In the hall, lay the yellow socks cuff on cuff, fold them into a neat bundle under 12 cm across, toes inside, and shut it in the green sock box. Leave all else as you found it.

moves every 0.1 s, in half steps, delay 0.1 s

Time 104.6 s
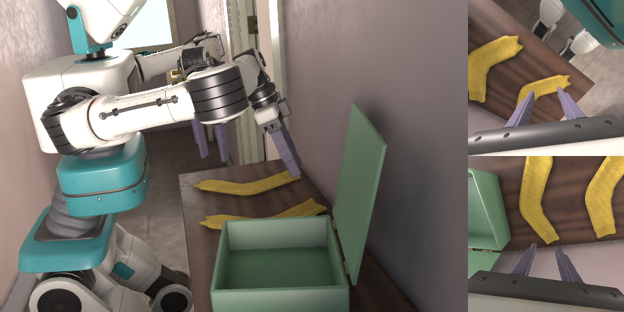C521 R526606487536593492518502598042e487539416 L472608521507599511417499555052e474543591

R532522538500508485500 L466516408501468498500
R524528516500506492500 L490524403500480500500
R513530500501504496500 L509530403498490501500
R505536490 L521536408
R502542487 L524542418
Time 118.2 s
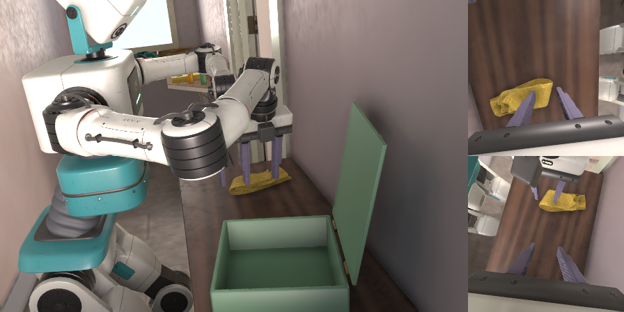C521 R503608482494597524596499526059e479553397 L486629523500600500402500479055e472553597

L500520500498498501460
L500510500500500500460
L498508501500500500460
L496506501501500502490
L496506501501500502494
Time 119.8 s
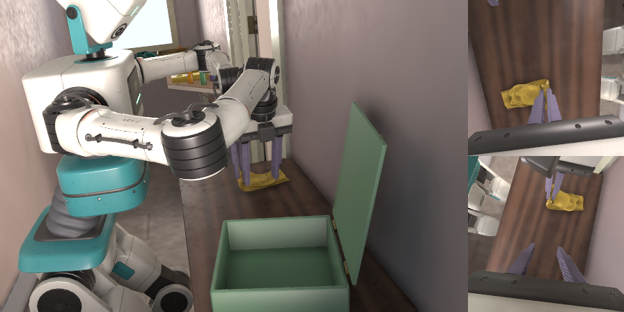C521 R503608482494597524596499526059e479553397 L491622525500600500403500477006e472550598

L563476529503466495500e498484501
L566498533504460493500
L561516530504464493500
L554528526504472493500
L541540519503482495500
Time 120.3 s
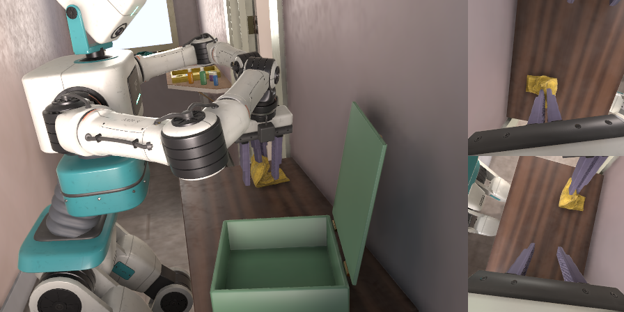C521 R503608482494597524596499526059e479553397 L507617533505600503414505450006e471546599

L529544514499492498519
L522542510
L517534508
L509520503
hold
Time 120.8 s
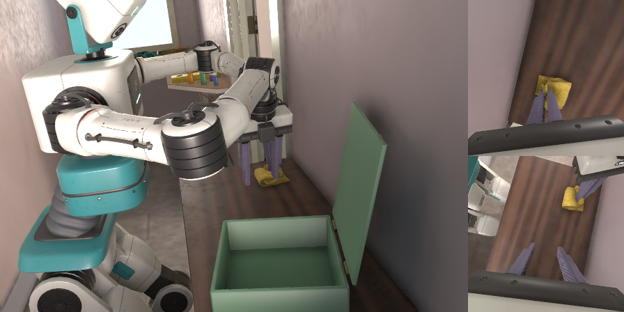C521 R503608482494597524596499526059e479553397 L515628537506600504418507443017e472552598

hold
hold
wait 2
L500482500
L496462499500500500506
L488438503500502500500
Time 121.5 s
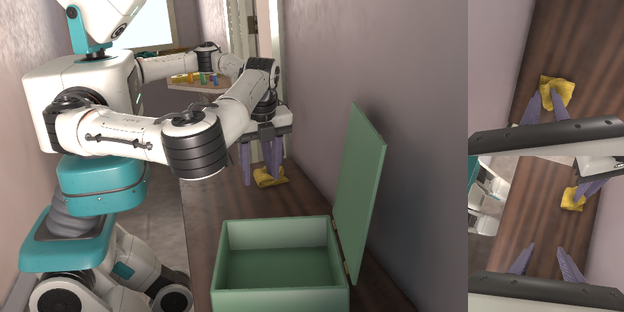C521 R503608482494597524596499526059e479553397 L515627537506600504418507443025e472552598

R499500502 L477426515501504502510
R499502517498498499500 L458440540501508502500
R500506535495498497500 L440464564499514502505
R501510558492496494500 L430478575497516505500
R502514577491496492500 L429482575499516504505
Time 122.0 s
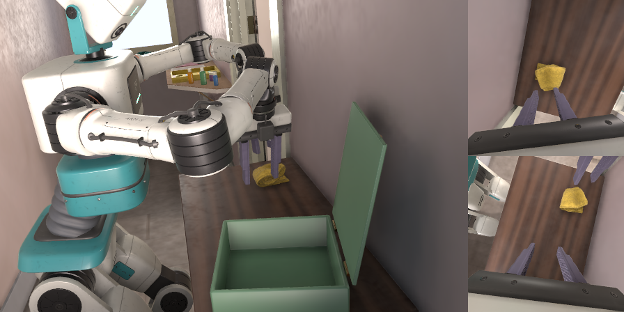C521 R503609488495598522596499528059e484552405 L504611548506600503414506450040e461545613

R501516587489494491500 L427484576499516504500
R501516594488494489500 L427486578500516506504e420496569
R501516596488494489500 L427486578500516506500
R501516596490494488500 L427484576499516504504
R500516592491494490500 L430486573499514504500
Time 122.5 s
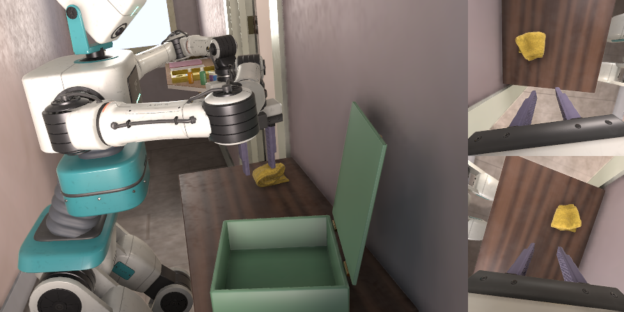C521 R503613510502599511594494533059e492551428 L487607566503600501408503462049e444544629

R500514584491496490500 L437486569499514504500
R502510562493496492500 L451490552499512504500
R502506541496498495500 L467494535499508504500
R502504520 L484496517
R500502508 L495498506501500502503
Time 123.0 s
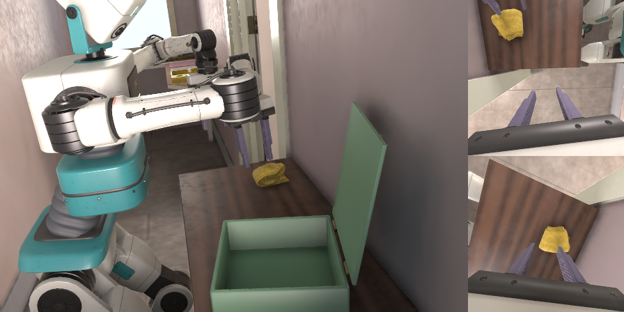C521 R503616530509600504592490537059e494550452 L472604582501600499404500473053e422547639

hold
L500500500
hold
hold
hold
R502518506
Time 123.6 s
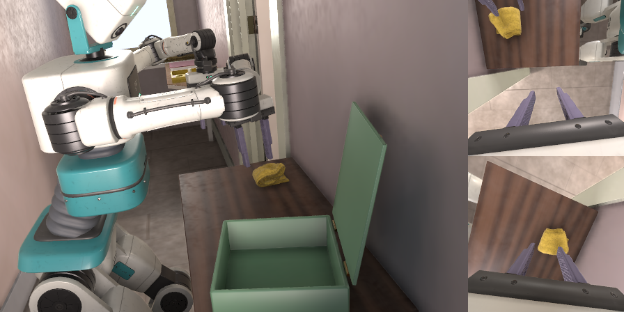C521 R503616531509600504592490537059e494550453 L471604583500600499404500473056e421548639

R501536512
R501548512
R500552508
R501548502
R501538502500500500460
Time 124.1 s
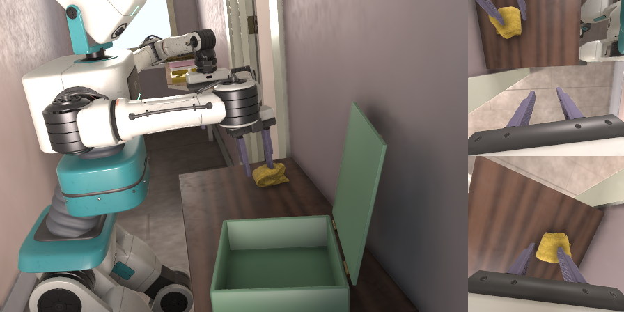C521 R504626533509600504592490537059e493555455 L471604583500600499404500473056e421548639

R500522500499500498460
R500510500500500500460
R500506500501500502460
R498508499501500502490
R495510497499498502490
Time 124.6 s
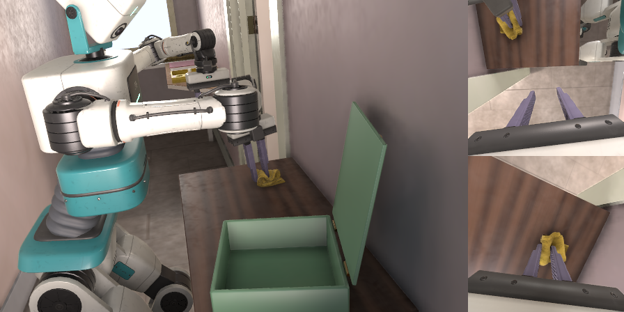C521 R504630533510599504592489537020e493557456 L471604583500600499404500473056e422547639

R497510497499498502492
R499510498498500501490
R499510498498500501490
R497510497499500502494
R499508496499500502494
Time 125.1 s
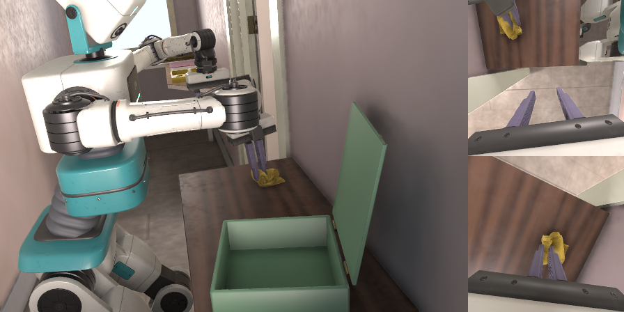C521 R504630533511599504592489538015e493557455 L471604583500600499404500473056e421548639

R506496500499500502493
R514476504499500502493
R525450505498500501495
R533426505500500500495
R529412493500500500495
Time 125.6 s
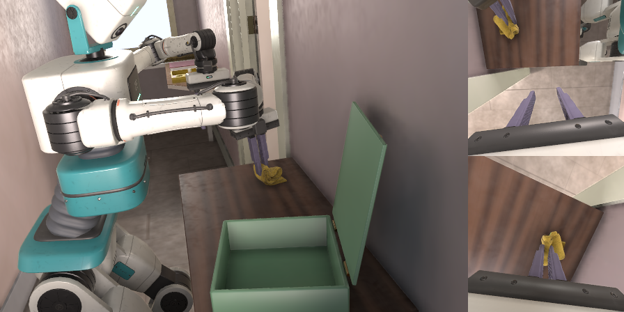C521 R507625534510599504592490537010e493554457 L471604583500600499404500473056e421548639

R523416481500500500495
R517434478500500500495
R509456483500500500495
R505478490
hold
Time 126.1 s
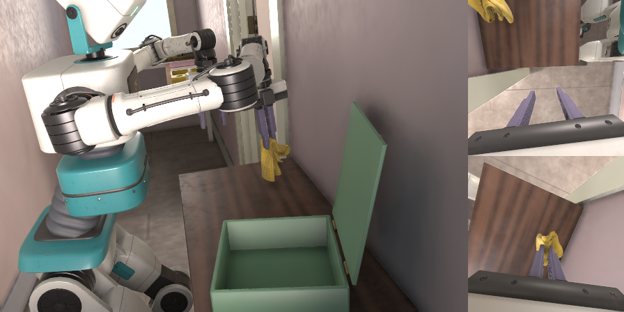C521 R513605530509599504592490537009e493545454 L471604583500600499404500473056e421548639

hold
hold
hold
hold
hold
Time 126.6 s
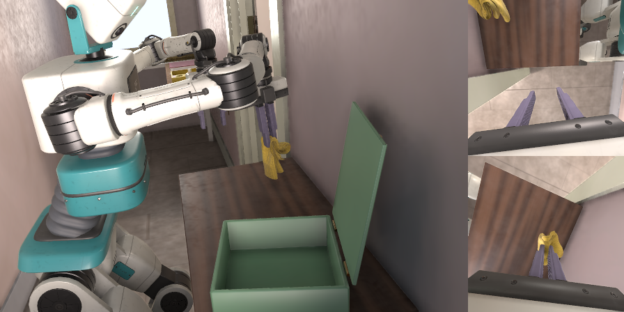C521 R513604530509599504592490537009e493544454 L471604583500600499404500473056e421548639

hold
hold
hold
hold
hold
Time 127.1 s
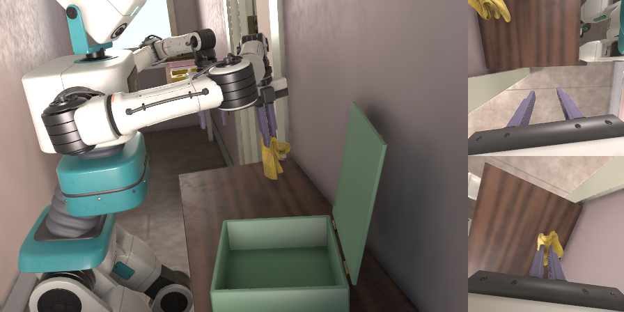C521 R513605530509599504592490537009e493544454 L471604583500600499404500473056e421548639

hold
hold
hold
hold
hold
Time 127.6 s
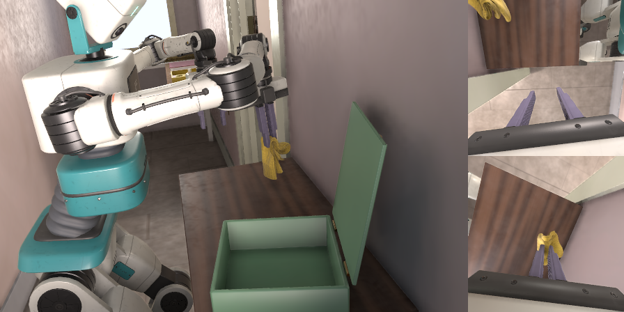C521 R513605530509599504592490537009e493544454 L471604583500600499404500473056e421548639

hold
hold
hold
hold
R499498498
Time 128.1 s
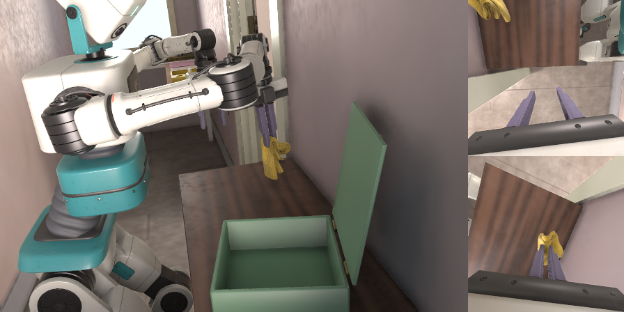C521 R513605530509599504592490537009e493544454 L471604583500600499404500473056e421548639

R499494484499494498500
R499490461498488499500
R499482434496480501500
R499476413496474501500
R498472401494470500500
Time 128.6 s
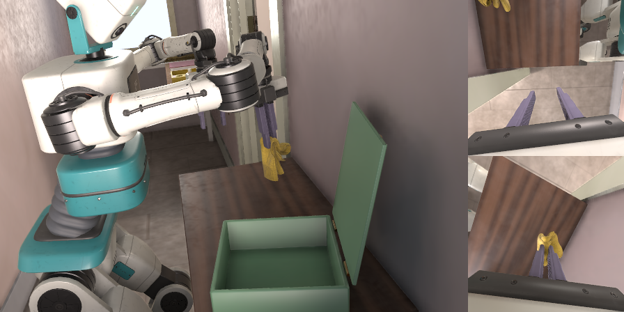C521 R513602522510599503588490546009e493543446 L471604583500600499404500473056e421548639

R498470394493468498500
R498470394492468500500
R495472393492468500500
R495476393492466500500e467488412
R495482393494464500500e461494409
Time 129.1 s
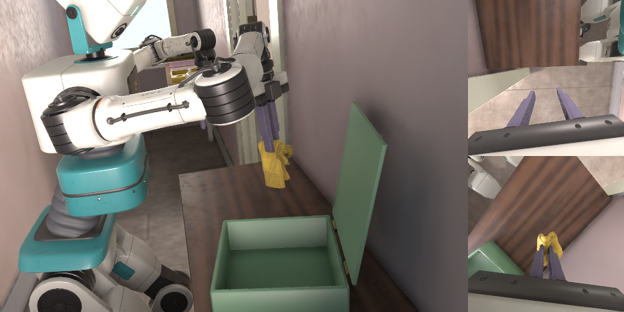C521 R512594493510599501572492569009e489541420 L471604583500600499404500473056e421548639

R495488391494462500500 L500500500
R495494391494460502500
R493498392494458502500
R492502390494458500500
R493504392494458500500
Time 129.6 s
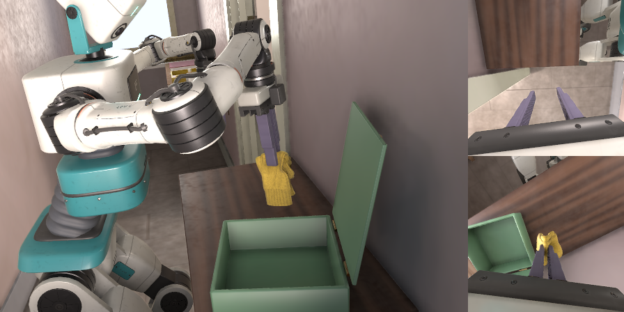C521 R510591463510599500543495590009e476543395 L471604583500600499404500473056e421548639

R491508394494458502500
R492522402494464502500
R493540414496472499500
R497560432496484499500
R497572449498492501500
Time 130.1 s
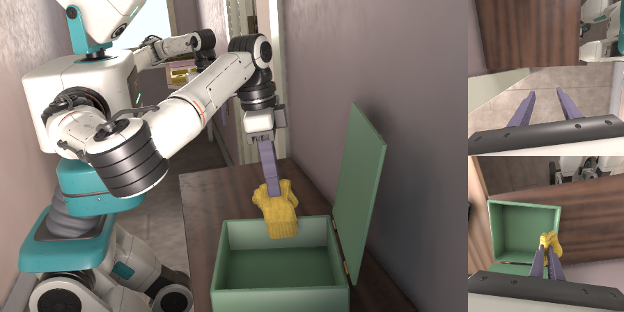C521 R508598434510599500509499600009e454551376 L471604583500600499404500473056e421548639

R497572455
R497566455
R497556453
R496548453
R496542453
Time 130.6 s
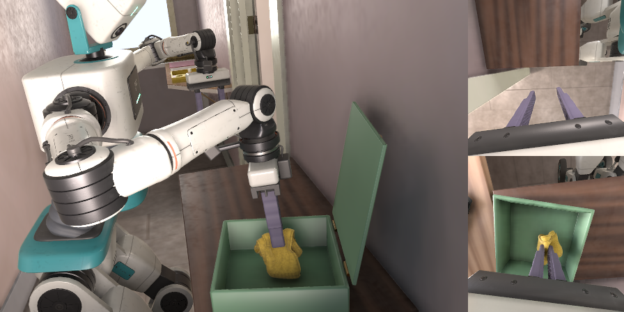C521 R507615422510600500508500600009e445554372 L471604583500600499404500473056e421548639

R496538453500500500531
R498532457
R498526465
R499516482
hold
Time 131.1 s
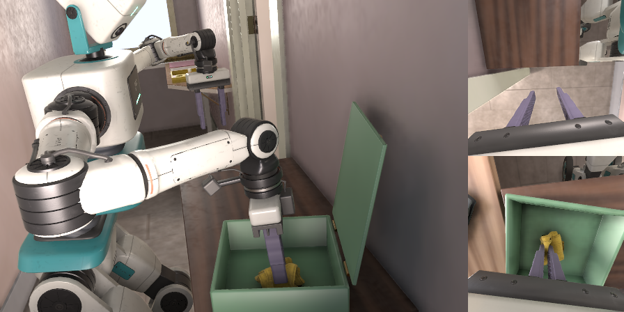C521 R506625410510600500508499600026e437555369 L471604583500600499404500473056e421548639

R500500500
hold
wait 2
R501484502
R501462502500500500507
R501438504
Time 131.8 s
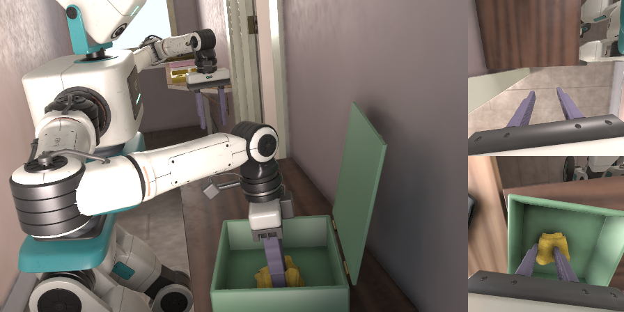C521 R506624409510600500508500600040e436555369 L471604583500600499404500473056e421548639

R501418504500500500510
R504406505
R509400508500502500500e528484510
R514400511500504500500e536478514
R516402512500504500500e542476517
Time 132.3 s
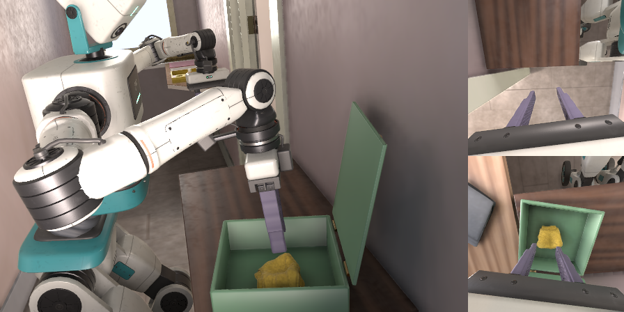C521 R508599411511599500509499600050e442551371 L471604583500600499404500473056e422547639

R519402513500506500500e546472520
R519402513499506498500e549472523
R516406512499504498500e545470524
R516412512500504500500e530446524
R520412513500504500500e518424526
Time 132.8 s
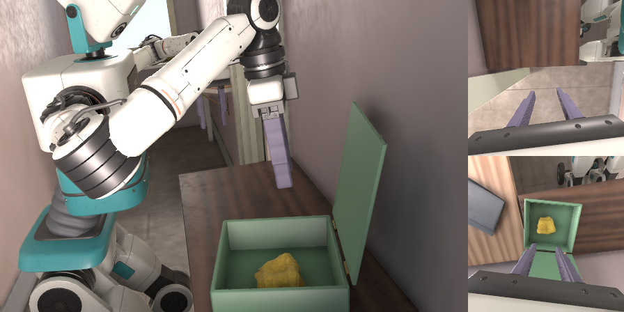C521 R512572415511599500513499599050e453541377 L471604583500600499404500473056e421547639

R524406512499504498500e511416530
R542414508e516414541
R566432503499500496500e523422549
R587458499498496494500e533442555
R601482495498492494500e544466558
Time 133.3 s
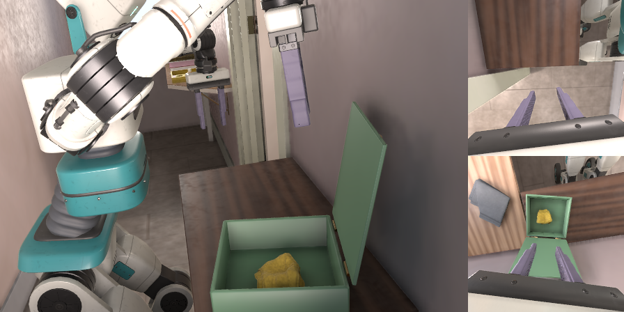C521 R522552417512599499515499599050e458523386 L471604583500600499404500473056e422547639

R602496493498492494500
R598500492498492494500
R577502494498494494500
R557502496498496494500
R533502499
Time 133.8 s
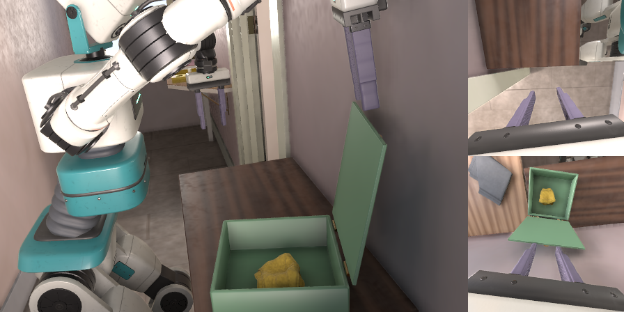C521 R547548415515599499509499600050e471517403 L471604583500600499404500473056e422547639

hold
R504502499
hold
hold
R500512500499498498500
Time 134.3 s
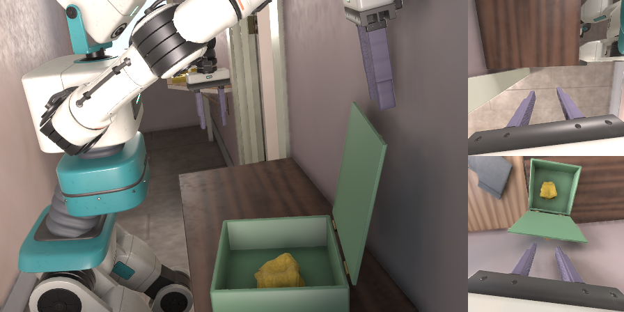C521 R551549415517599499508500600050e474517407 L471604583500600499404500473056e421547639

R500528500
R498542499499500498500
R496550501499500496500
R492540500501500502500
R485520500502500508500
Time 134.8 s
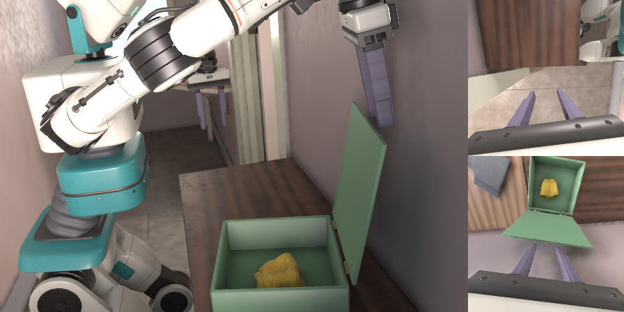C521 R551557415519598498507501600050e471521400 L471604583500600499404500473056e421547639

R484510503501500512500
R484508503502500514500
R484508503502500514500
R484508501500500515500
R485516500499500511500
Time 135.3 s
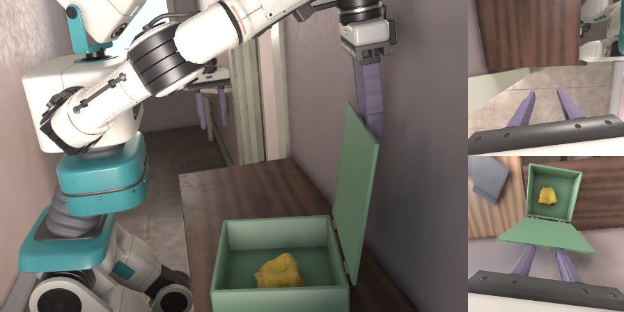C521 R547561415509600500507499600050e473522401 L471604583500600499404500473056e421547639

R492526500500500506500
R496524499
R498510501
hold
R500498500500500500465
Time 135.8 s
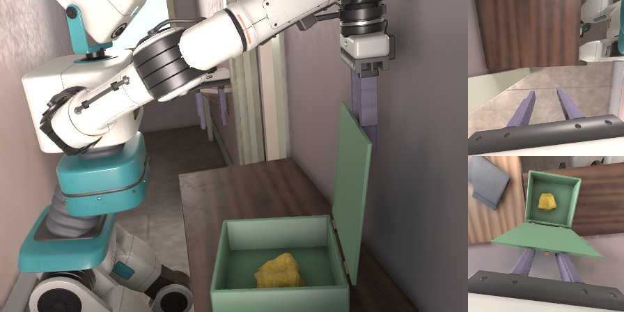C521 R545565415503600500507500600050e473524401 L471604583500600499404500473056e421547639

hold
hold
hold
hold
hold
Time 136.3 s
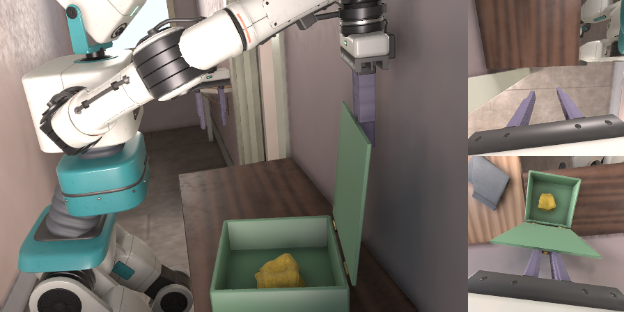C521 R545565415503600500507500600020e473524401 L471604583500600499404500473056e421547639

hold
R500500500500500500493
R500500500500500500504
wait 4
R482498501
R459498502
R432500503e456502449
R414504505501500504500e446506443
R406514505
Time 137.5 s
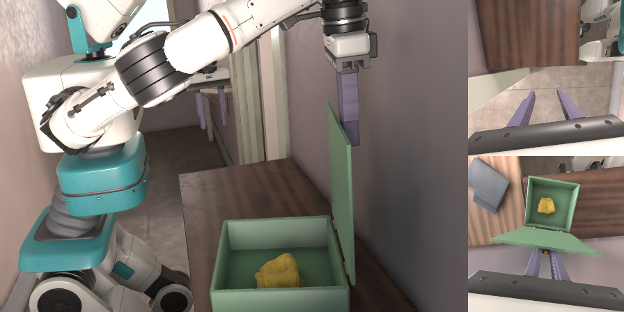C521 R537564416505600499507500600020e467524393 L471604583500600499404500473056e421547639

R404522506
R406534505502500506500
R410544506
R416554504
R422560504
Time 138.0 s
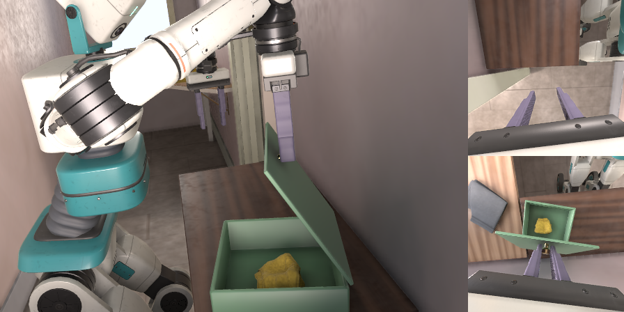C521 R511570418504600500507500600020e452532378 L471604583500600499404500473056e421547639

R428568505500500506500
R435572505
R443578504501500504500
R451580504
R463574503501500504500
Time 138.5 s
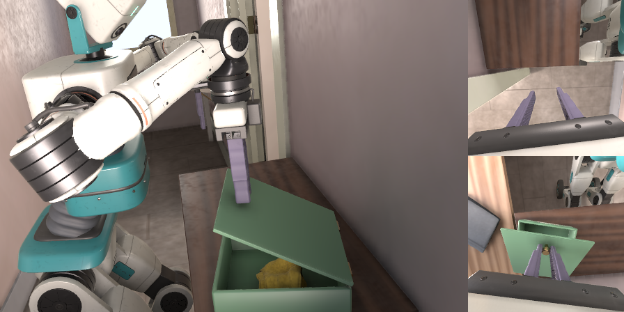C521 R492589419502600500507500600020e439545370 L471604583500600499404500473056e421548639

R473562502
R482550501
R486540502
R490526501
R494516500
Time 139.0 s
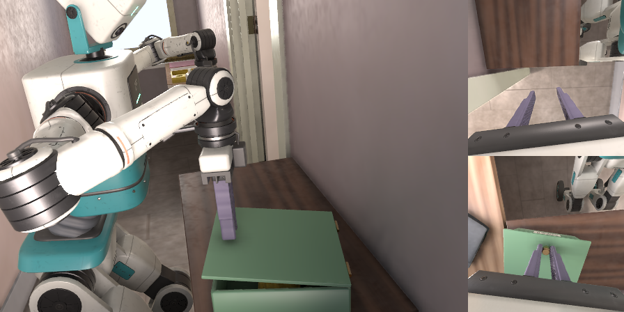C521 R485605420501600500508500600020e432552368 L471604583500600499404500473056e421547639

R498510501501500502500
R500508500
R500508500501500502500
R500508500
R500506500
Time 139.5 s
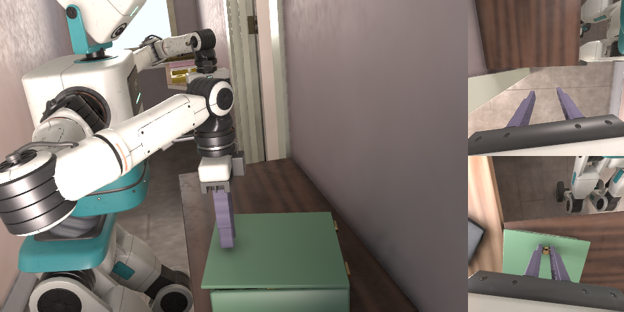C521 R484609420500600500507500600020e431553368 L471604583500600499404500473056e421547639

R500506500
R500506500
R500506500
R500506500
hold
hold
R500500500
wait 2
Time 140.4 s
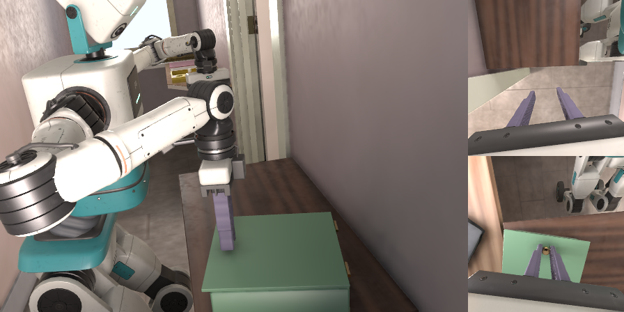C521 R484610420500600500507500600020e431553368 L471604583500600499404500473056e421548639

hold
R500500500500500500530
hold
hold
hold
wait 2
